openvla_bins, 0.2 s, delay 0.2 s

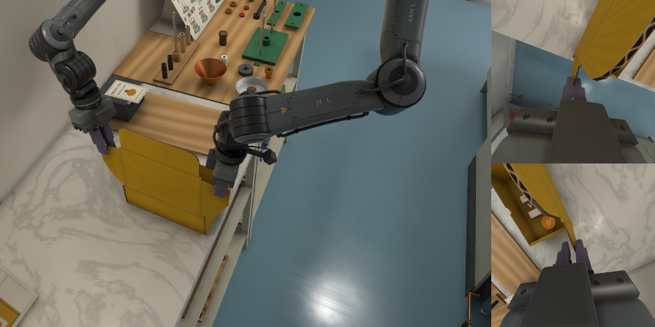R -346 -42 1180, 16 79 59, -62 54 -56, 14. L -59 62 1111, -20 65 73, 15 -72 68, 2. Base. Camera 1078, 5 -65 -75

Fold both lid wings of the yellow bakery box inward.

134 125 133 120 146 150 0 129 123 134 125 106 110 0 128 128 128
